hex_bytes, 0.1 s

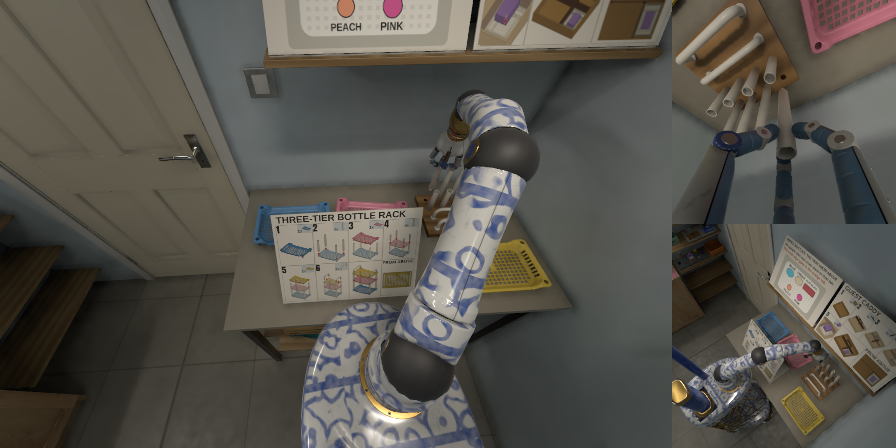R 367 557 682, 12 95 29, -55 -18 81, 15, tips 0 -14 146, 16 9 146, -12 7 146. Base. Camera 787, 0 80 60, 100 0 0

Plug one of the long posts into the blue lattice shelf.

8618006FA78976B7E7FF380081A7F37E67F37F480C8017F4800800800
